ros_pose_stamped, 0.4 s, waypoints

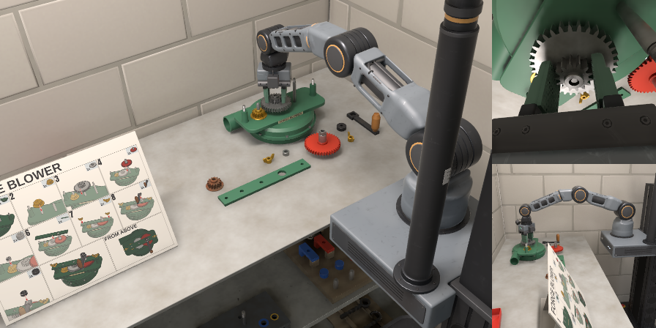R 684 8 113, 0 0 -100, -64 -77 0, 38. Base. Camera -552 787 1015, 69 -37 -62, -52 -85 -7
pose: {position: {x: 0.6837, y: 0.0075, z: 0.1129}, orientation: {x: 0.941, y: -0.339, z: -0.001, w: 0.002}}
gripper: {position: 0.0384}
base: {forward: 0.0000, left: 0.0000, turn_left: 0.000}

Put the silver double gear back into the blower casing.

pose: {position: {x: 0.6834, y: 0.0076, z: 0.1063}, orientation: {x: 0.941, y: -0.339, z: 0.000, w: 0.002}}
gripper: {position: 0.0284}
